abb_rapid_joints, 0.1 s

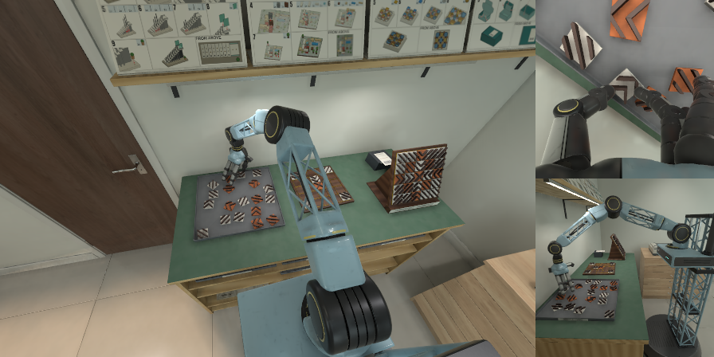R joints 3 66 24 65 -27 54 -105, 902 134 56, 0 0 -100, -62 78 0, 33, tips 0 -30 176, 30 114 166, 0 26 178, -30 114 166. Torso joints 649. Base. Head -14 47. Camera 18 184 920, 66 -17 -73, -24 -97 0
MoveAbsJ [2.9,66.3,23.7,65.0,-27.1,53.9,-104.7], vmax, fine, tool0;
g_MoveTo 32.9;
Set_thumb [0.0,-29.7,175.8];
Set_index [30.3,113.9,165.5];
Set_middle [0.0,26.5,178.1];
Set_ring [-30.3,113.9,165.5];
Set_torso [649.4];
Set_base [0.0,0.0,0.0];
Set_head [-14.2,47.0];

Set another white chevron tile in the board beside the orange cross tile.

MoveAbsJ [4.4,63.4,23.4,67.9,-26.1,53.8,-102.6], vmax, fine, tool0;
g_MoveTo 18.2;
Set_thumb [0.0,-21.2,173.0];
Set_index [30.3,105.9,170.5];
Set_middle [0.0,14.2,174.1];
Set_ring [-30.3,105.9,170.5];
